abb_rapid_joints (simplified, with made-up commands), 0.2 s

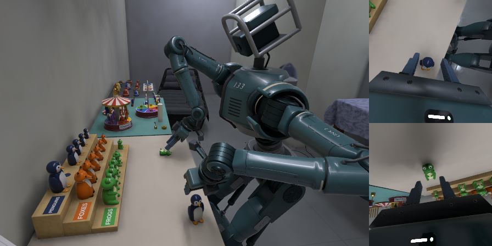R joints 122 -1 -144 139 -132 68 -18, 360 -115 57, 63 -13 -77, 21 98 0, 45. L joints 103 100 -111 131 -69 62 -54, 308 281 113, 12 -56 -82, -98 -21 0, 55. Torso joints 322. Base. Camera 443 837 558, -15 -91 -38, -99 15 3
T_ROB_R: MoveAbsJ [121.9,-1.5,-143.6,138.6,-131.6,67.6,-18.4], v10, fine, tool0;
T_ROB_R: g_MoveTo 44.9;
T_ROB_L: MoveAbsJ [103.1,99.7,-111.5,130.8,-69.5,62.2,-53.9], v10, fine, tool0;
T_ROB_L: g_MoveTo 55.3;
Set_torso [321.9];
Set_base [0.0,0.0,0.0];

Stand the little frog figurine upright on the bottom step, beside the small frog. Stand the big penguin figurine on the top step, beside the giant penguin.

T_ROB_R: MoveAbsJ [120.6,-1.1,-143.7,138.1,-132.2,68.4,-18.5], v30, fine, tool0;
T_ROB_L: MoveAbsJ [102.7,99.4,-112.1,130.6,-69.8,61.5,-54.3], v30, fine, tool0;
Set_base [0.1,0.0,0.0];
